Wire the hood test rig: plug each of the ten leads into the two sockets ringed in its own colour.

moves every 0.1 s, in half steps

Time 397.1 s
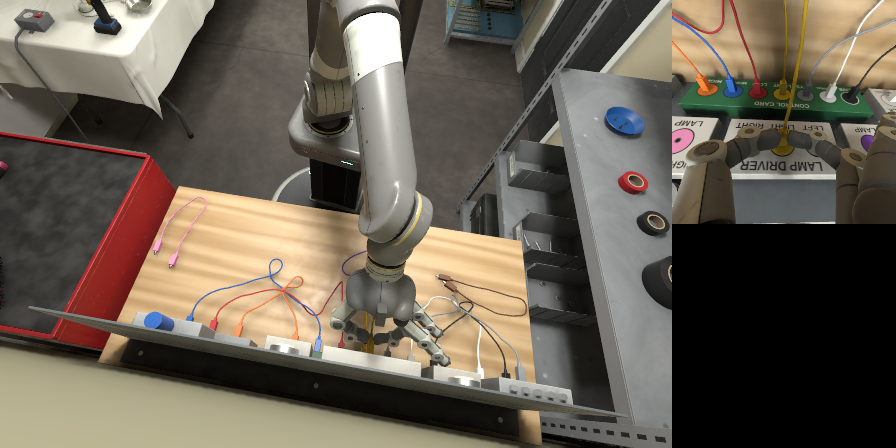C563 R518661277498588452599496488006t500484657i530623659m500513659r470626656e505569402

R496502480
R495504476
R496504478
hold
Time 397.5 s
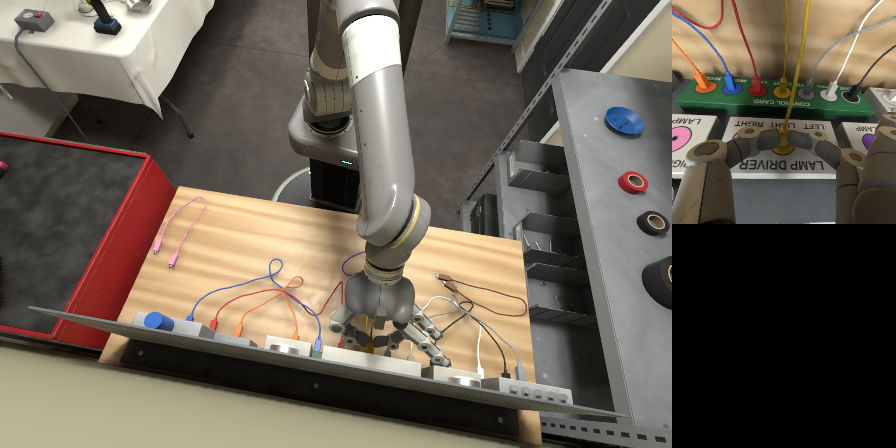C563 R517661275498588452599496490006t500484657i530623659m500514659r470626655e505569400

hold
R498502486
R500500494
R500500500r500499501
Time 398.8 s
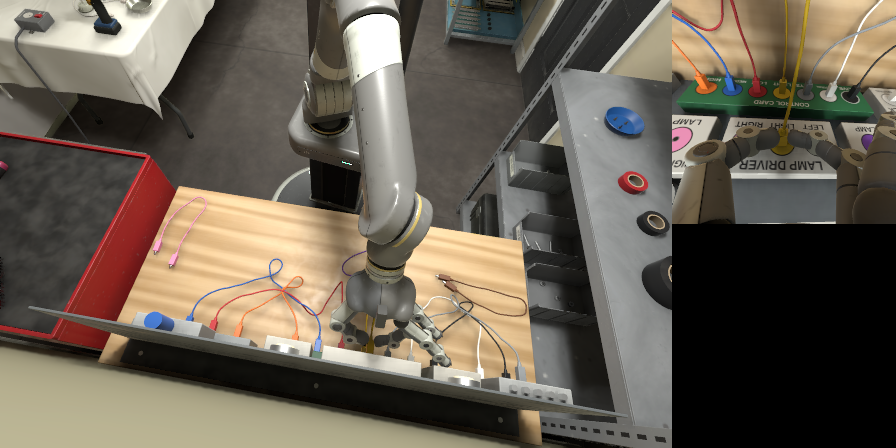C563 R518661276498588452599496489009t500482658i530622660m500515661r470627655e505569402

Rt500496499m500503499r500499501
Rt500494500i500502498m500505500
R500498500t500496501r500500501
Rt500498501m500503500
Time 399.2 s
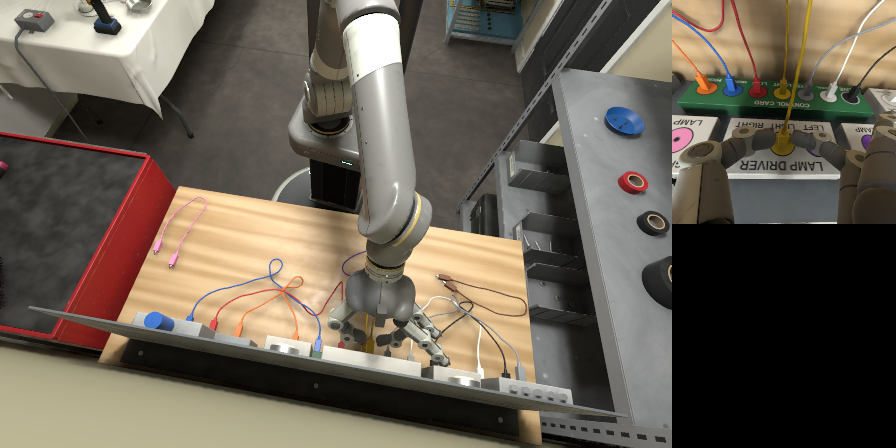C563 R517661276498588452599497489019t500477657i530621660m500519660r470626656e504569402

Ri500504496
hold
hold
Ri500505496
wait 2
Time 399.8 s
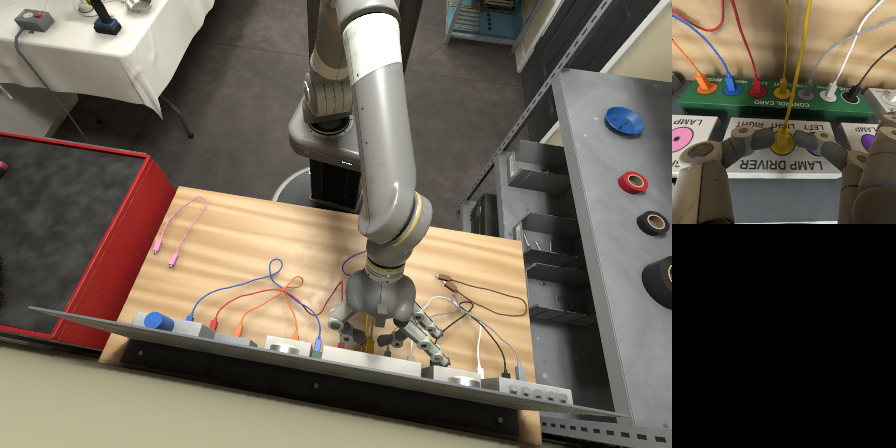C563 R518661276498588452599496489020t500477658i530624658m500521660r470625657e504569402

R504488522500498500500i500501499
R509476547499496502500
R518470576497494505500
R526476588496490509500
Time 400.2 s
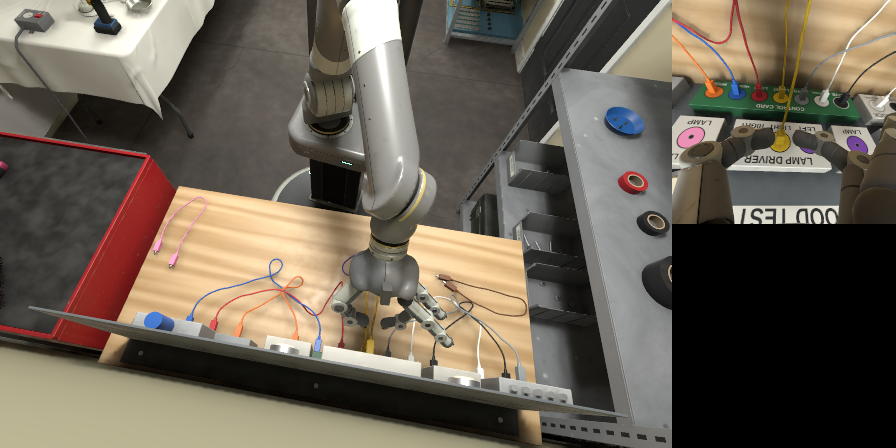C563 R520657286498587451600498492020t500477658i530625657m500521660r470625657e503565412

R529490577492488515500
R530506560487488520500
R526520540481488522500
R522524527476484519500
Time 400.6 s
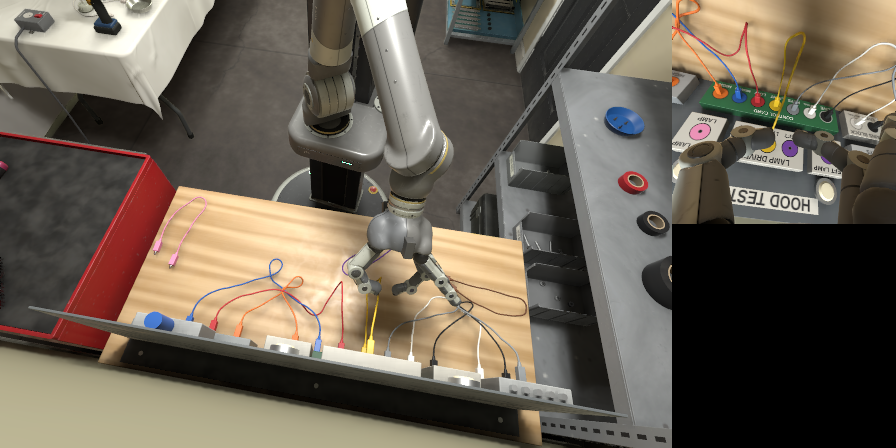C563 R526657299491580441599512501020t500477658i530625657m500521660r470625657e500562425

R521524521477478513500
R520524517479472508500
R518526518483468505500
R519530524488458503500
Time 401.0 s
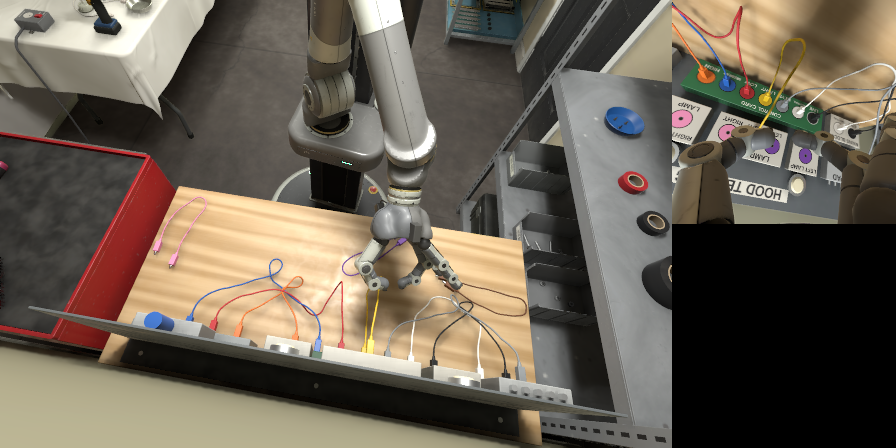C563 R530663303499569428596520518020t500477658i530625657m500521660r470625657e498562430

R520536532496448501500
R517538537500442500500
R517536537500438500500
R515534537501438502500
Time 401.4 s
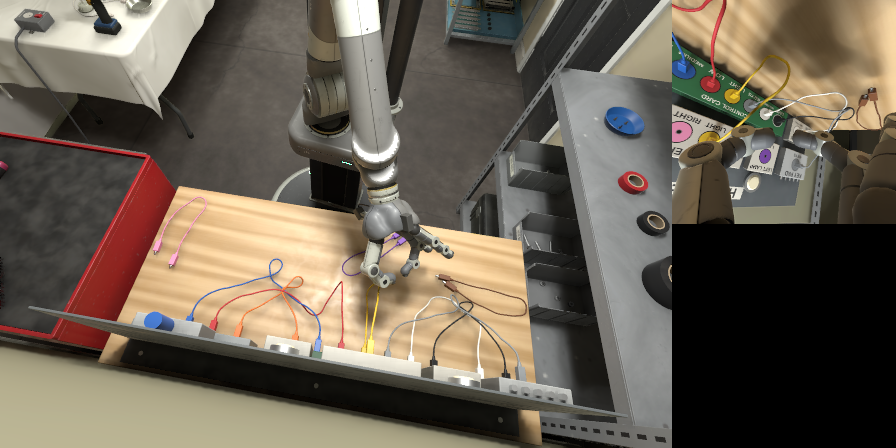C563 R536670311529568433580522556020t500477658i530625657m500521660r470625657e496562432

R511534538504438505500
R510532541509438508500
R509530539509440510500
R507530540510442514500
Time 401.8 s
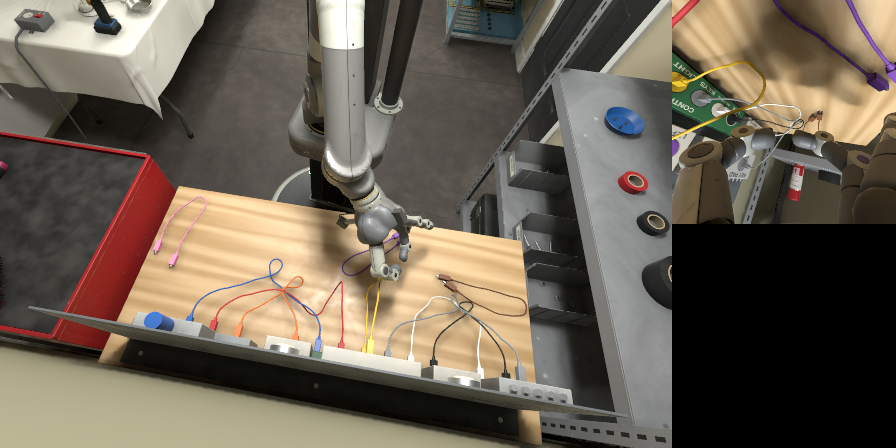C563 R539678321551573455544522587020t500477658i530625657m500521660r470625657e497562426

R507528540513442515500
R505528538513442517500
R504528536514442519500
R507528538514442519500
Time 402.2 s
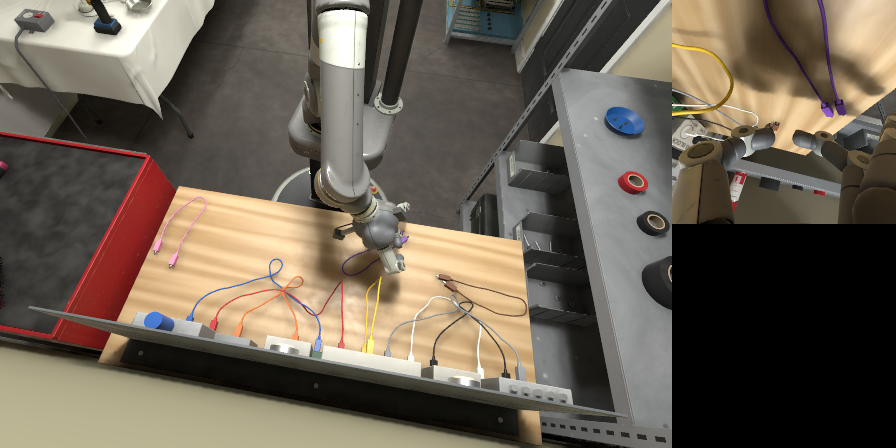C563 R540685332554583487499516599020t500477658i530625657m500521660r470625657e499564417

R508530535514442519500
R507528531511444518500
R506526527511448516500
R507522523510456512500
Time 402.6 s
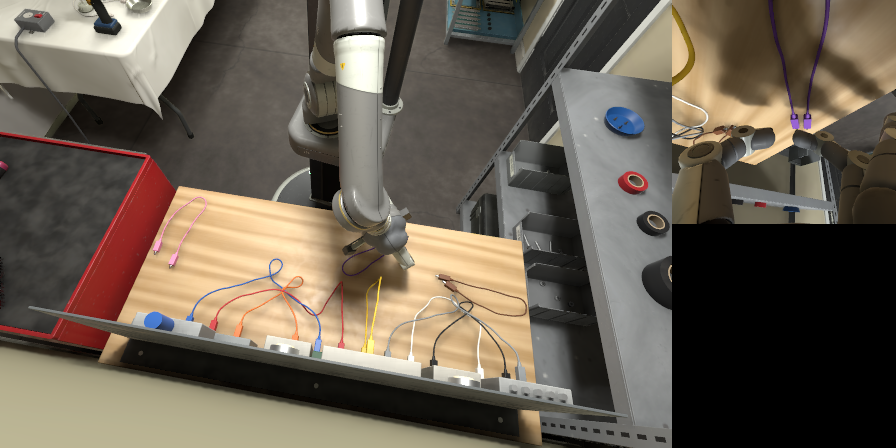C563 R541691340541590516457504590020t500477658i530625657m500521660r470625657e504567406

R504520515509464510500
R502514508507472504500
R500508500504482501500
R499502498502492499500
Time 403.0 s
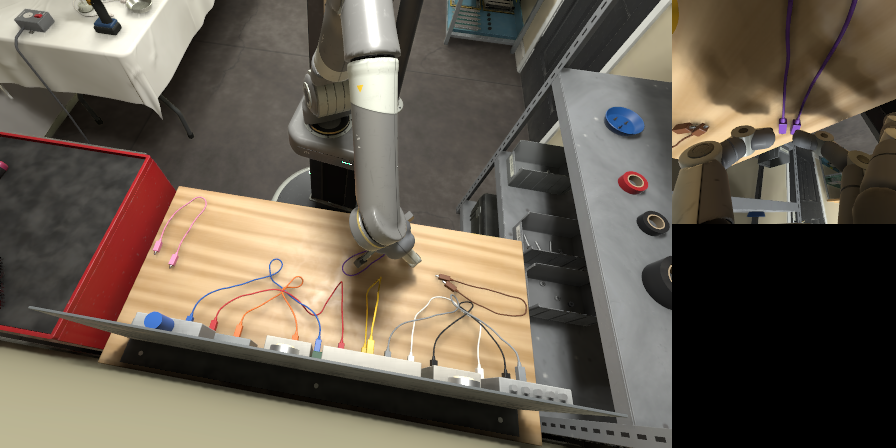C563 R541694343532590529438497579020t500477658i530625657m500521660r470625657e508570399

hold
R500500500
hold
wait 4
R500510500503500497500
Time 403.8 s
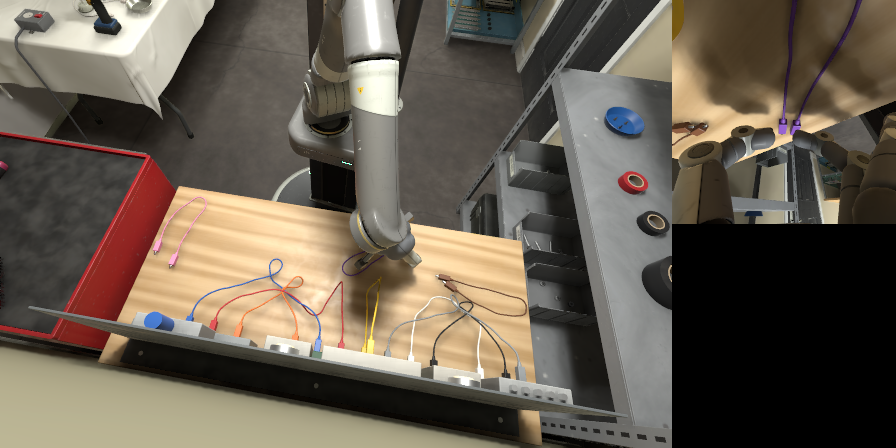C563 R542694343532590529438497578020t500477658i530625657m500521660r470625657e508570398

R499520498507502496500
R499532498507502494500
R503534503505500494500
R509524510503500497500
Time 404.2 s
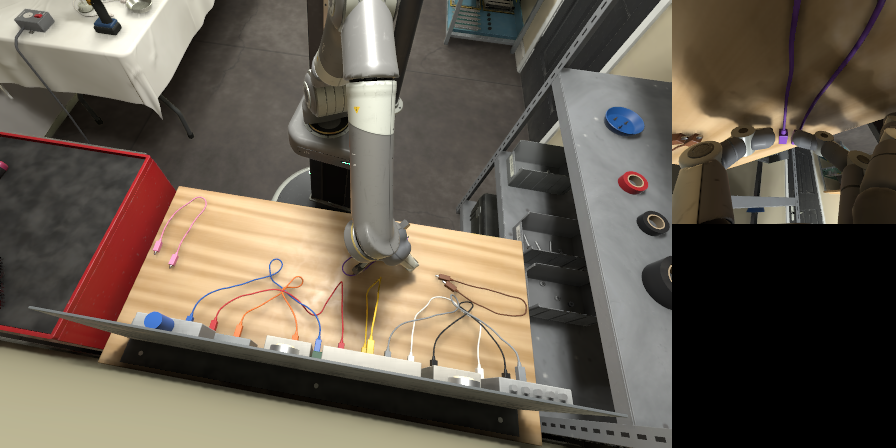C563 R542700343536587533438496578020t500477658i530625657m500521660r470625657e508574392

R514510513
R514502513
R513502511
R508504506
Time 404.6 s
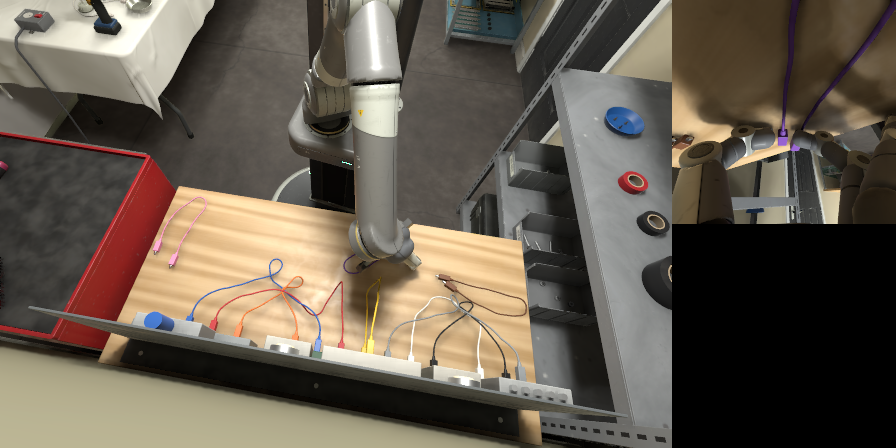C563 R545702345536587534438495578020t500477658i530626656m500521660r470625657e509574392

R502504501i500498502
hold
hold
Ri500497503
Rm500500501
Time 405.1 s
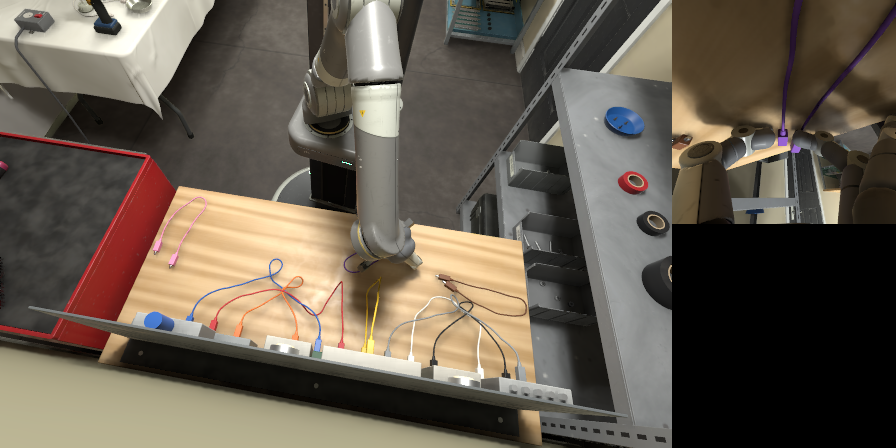C563 R545702345536587534438495578020t500477658i530626656m500521660r470625657e509574392

hold
Ri500497502
hold
Ri500496503
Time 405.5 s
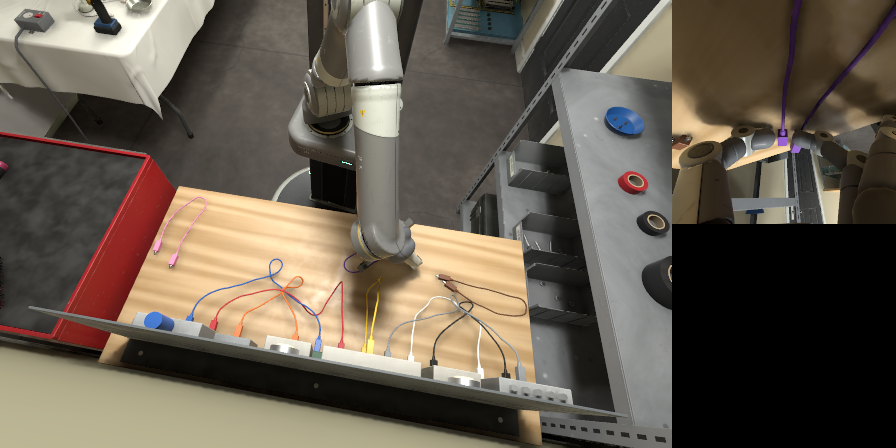C563 R545702345535587534438494578020t500477658i530625657m500520660r470625657e509574392

Ri500494504
Ri500494504
R502502499i500494504
R502498499i500501498
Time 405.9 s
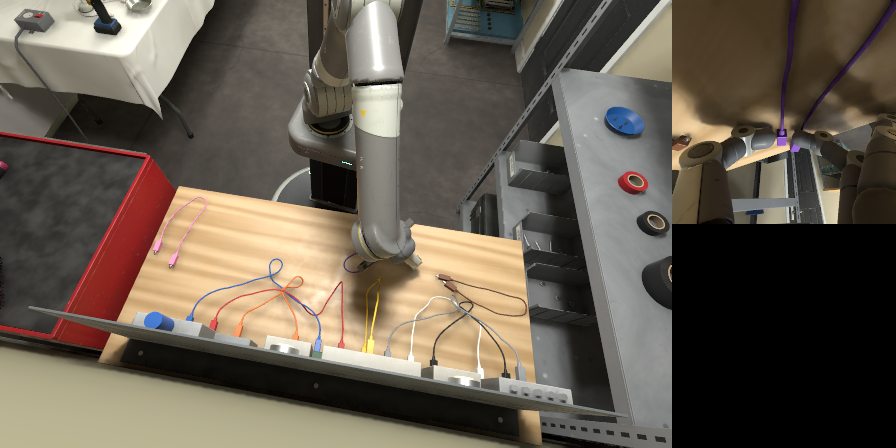C563 R545702346535587535438493578020t500477658i530622659m500520660r470625657e510574392

R504496501i500501497
R505500503496498495500i500503495
R504504501497496497500i500504494
R502508499i500505493
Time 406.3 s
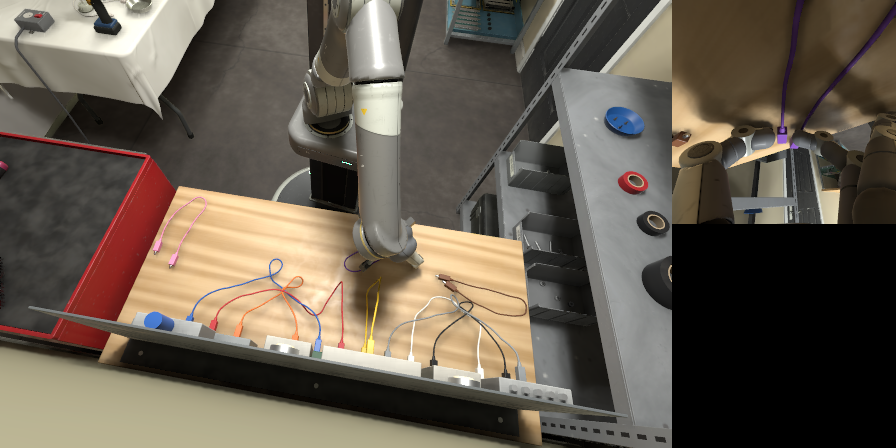C563 R546701346535587535437494577020t500477658i530622659m500520661r470625657e510574393

R500508500i500505493
Ri500505492m500500499
Ri500501497
Ri500502495
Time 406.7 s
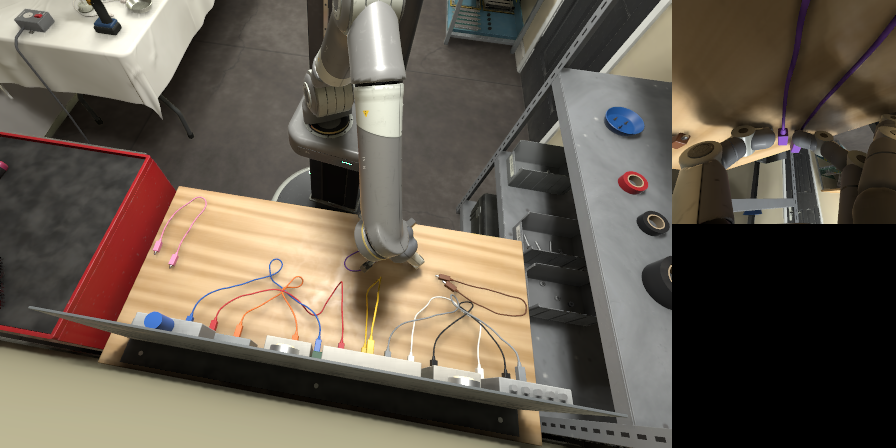C563 R546702346535587535437494577020t500477658i530625657m500520660r470625657e510574392

Ri500503494
Ri500504493
Ri500505492
Ri500506491
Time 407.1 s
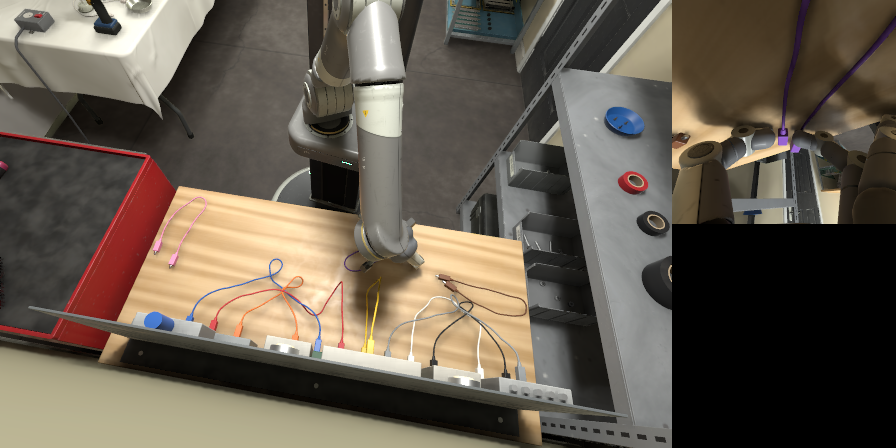C563 R546702346535587535437494577020t500477658i530626656m500520660r470625657e510574392

Ri500507490m500501501
Ri500507489
Ri500508489
Ri500504495
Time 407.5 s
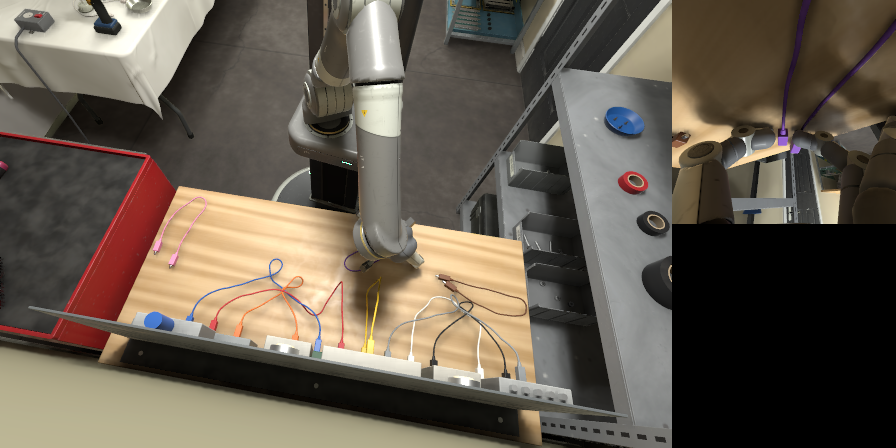C563 R546702346535587534436495577020t500477658i530630652m500520660r470625657e510574392

Ri500497503
Ri500495505
Rt500505500m500496500
Ri500498502m500495500
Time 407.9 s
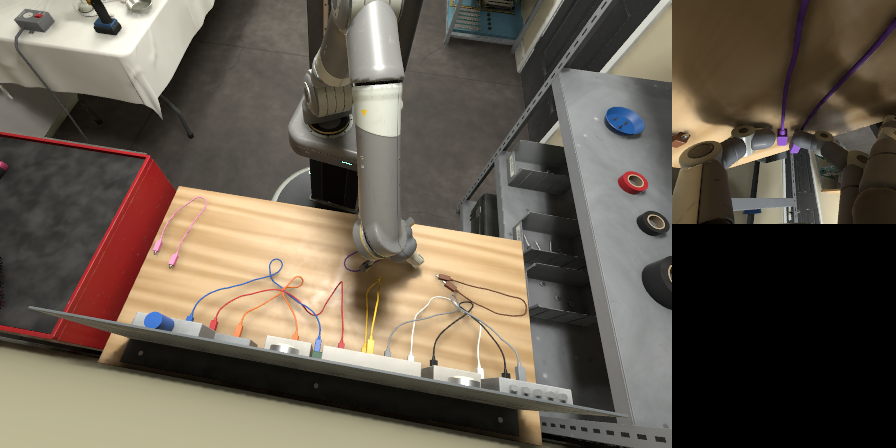C563 R546702346535587535436495577019t500478658i530626655m500520660r470625657e510574392

hold
Rt500504500m500495500
Rt500503500m500495500
Rt500498500m500499500
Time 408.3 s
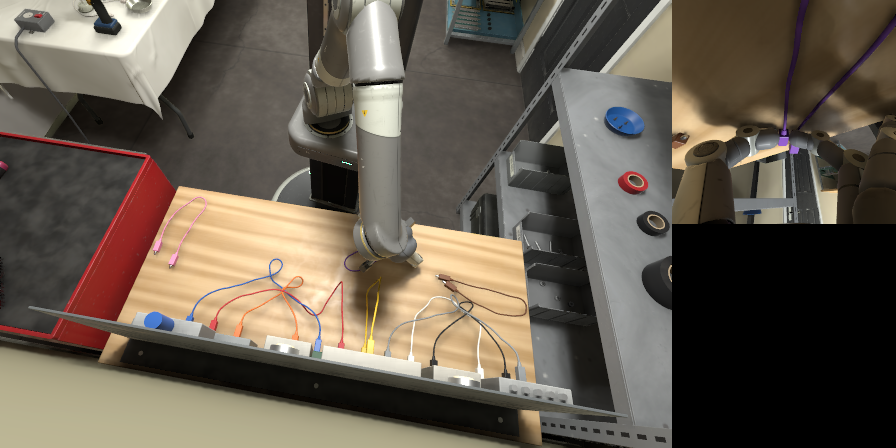C563 R546702346535587535437495577010t500482658i530626656m500516660r470625657e510574392

Rt500507496i500497503m500487493r500497503
Rt500516490i500493506m500474483r500493506
Rt500522486i500490509m500467475r500493506
Ri500491508r500492506
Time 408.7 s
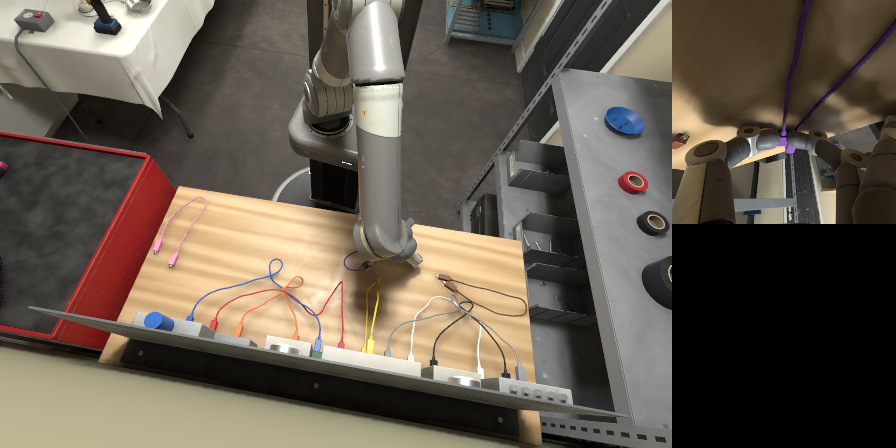C563 R546702346535587535437494577006t500483657i530625656m500513659r470620661e510574392

Rt500521486i500492507m500468476r500492506
Ri500491508r500492506
Ri500490509r500492505
Rt500521486i500489509m500467476r500492505
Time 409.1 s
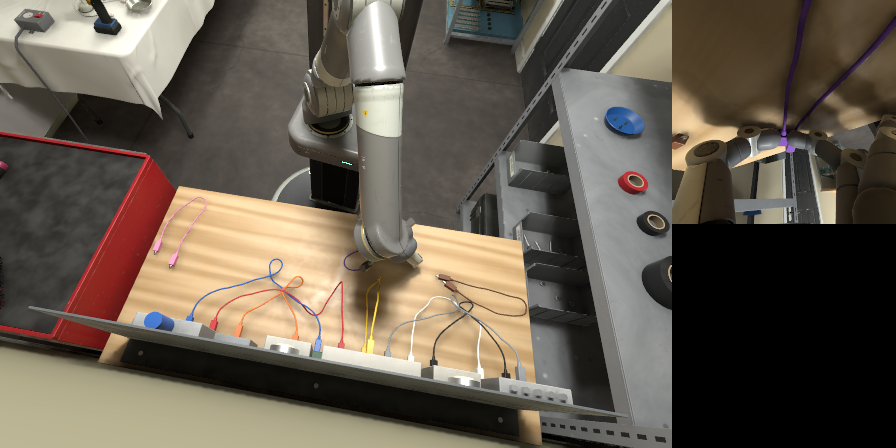C563 R545702346534587535437494577006t500484657i530624658m500513659r470611668e510574392

Rr500492505
Ri500503497r500517487
Ri500506495
Ri500508492r500518486
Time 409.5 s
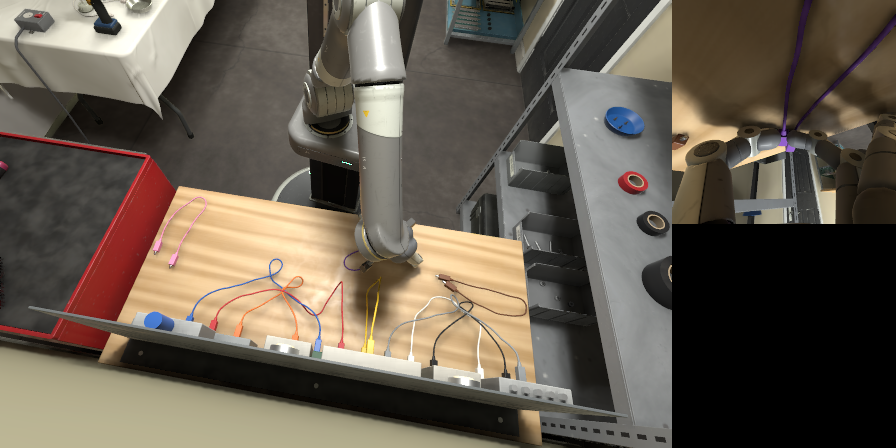C563 R546702346534587535437493577006t500484657i530624658m500513659r470618663e510574392

Ri500507493r500509493
hold
Ri500499502
Ri500496505
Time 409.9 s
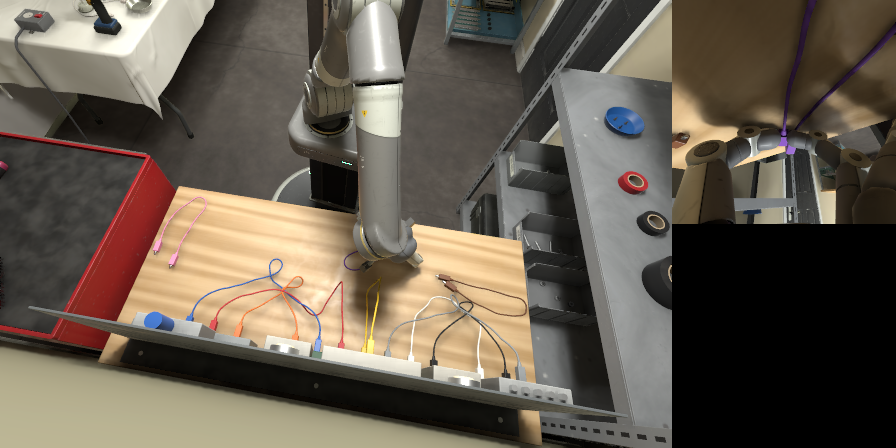C563 R546702346535587535436495577006t500484657i530630651m500513659r470626656e510574392

hold
hold
Ri500493507
hold
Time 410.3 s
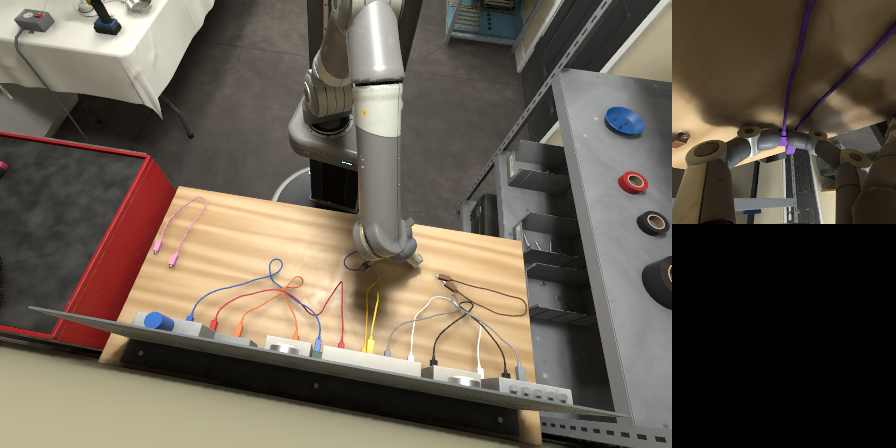C563 R546702346535587535436495577006t500484657i530627654m500513659r470625656e510574392

hold
R498478494497504497500i500492507
R498452486494512493500i500491508
R491430469485526490500i500496504
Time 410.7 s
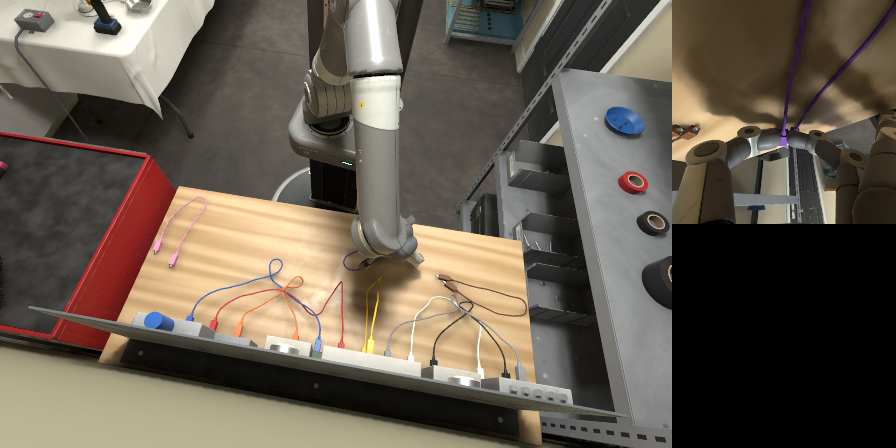C563 R546697344538587531440498580006t500484657i530620661m500513659r470625657e508572396

R488422451475540486500
R488430445475548484500
R488442443479552483500
R488454443482554482500
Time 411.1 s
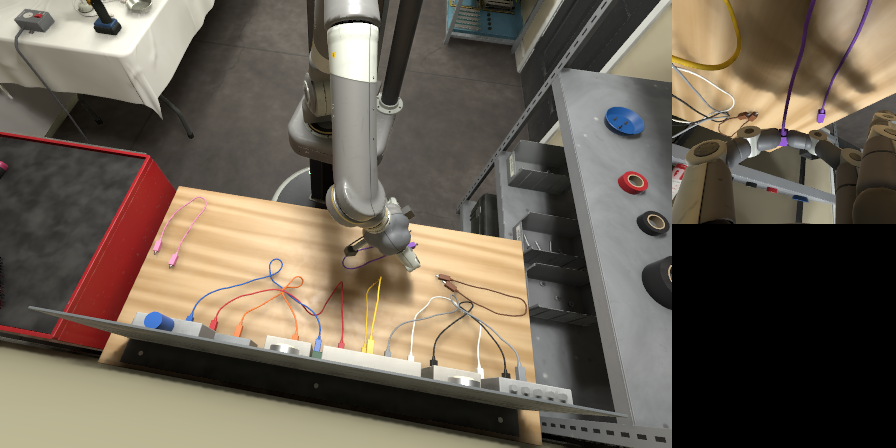C563 R544682332553585500471518594006t500484657i530617664m500513659r470625657e501565412

R489460447484554482500
R489462449486554481500
R490464451490556480500
R491466453492556479500
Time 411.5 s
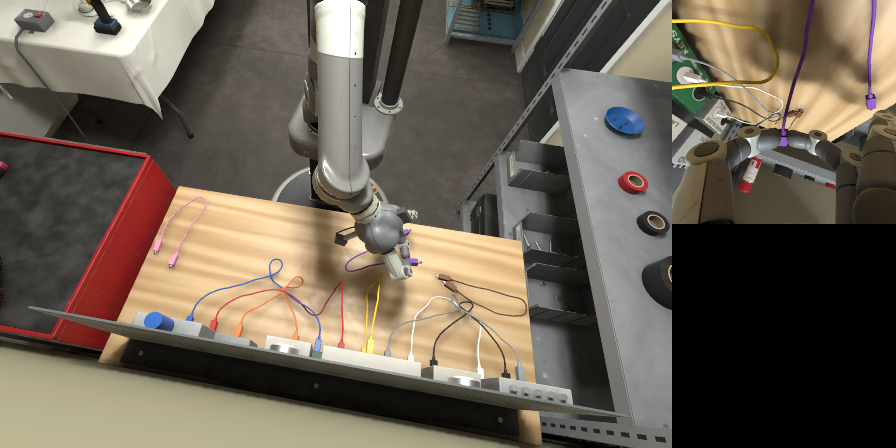C563 R541673320558575468515528595006t500484657i530617664m500513659r470625657e497563421

R491468453494556479500
R491468455496556478500
R494470456498556480500
R494470458500556479500
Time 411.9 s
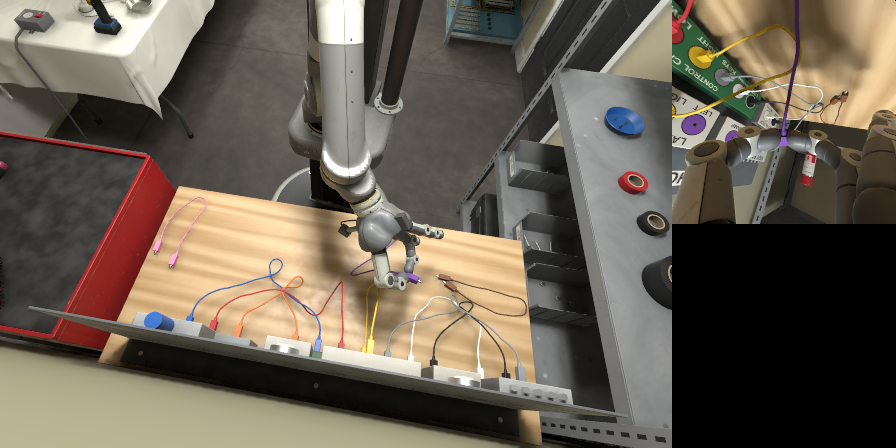C563 R539666309550565443558524578006t500484657i530617664m500513659r470625657e496562427

R492468459502556479500
R493468460505556480500
R495468460505556482500
R497470461504556486500
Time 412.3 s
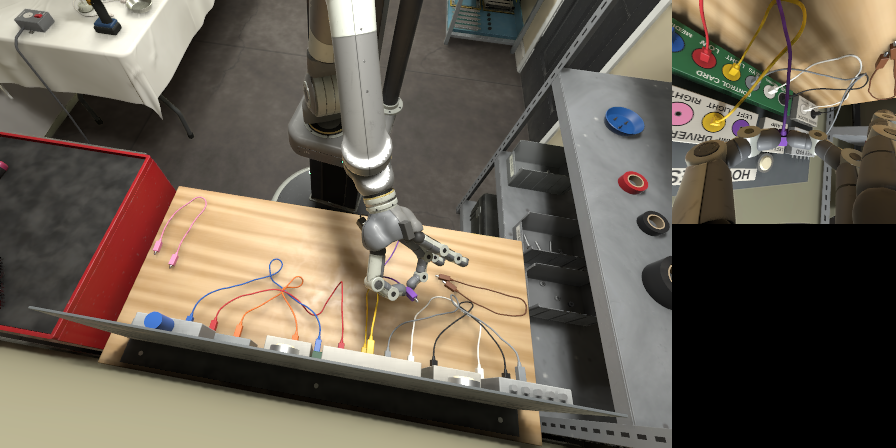C563 R536659299531561427588511546006t500484657i530617664m500513659r470625657e497562430

R496472466506558492500
R496476472506558500500
R497478476506554507500
R499480473513550509500
